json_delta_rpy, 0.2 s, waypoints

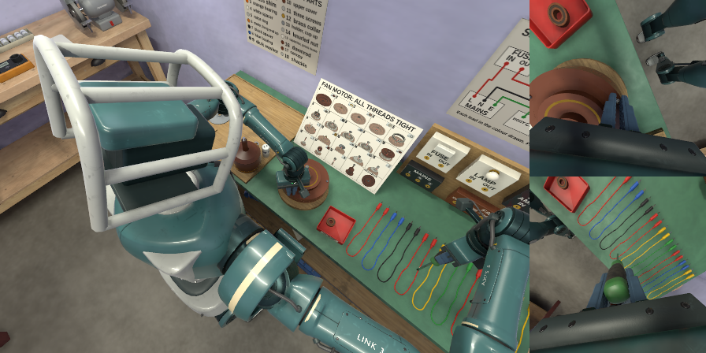R 401 -508 272, 0 0 -100, 89 -46 0, 29. L 364 -46 91, -1 -1 -100, -77 64 0, 8. Base. Camera -10 -288 928, 36 37 -85, 67 -74 -3

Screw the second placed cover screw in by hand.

{"right": {"position": {"x": 0.0, "y": 0.0, "z": 0.5}, "grip": 0.00}, "left": {"position": {"x": 2.4, "y": 1.4, "z": 0.0}, "rotation": {"roll": 0.5, "pitch": -0.4, "yaw": -28.6}, "grip": 0.05}, "base": {"forward": 0.1, "left": 0.0, "turn_left": 0.0}}
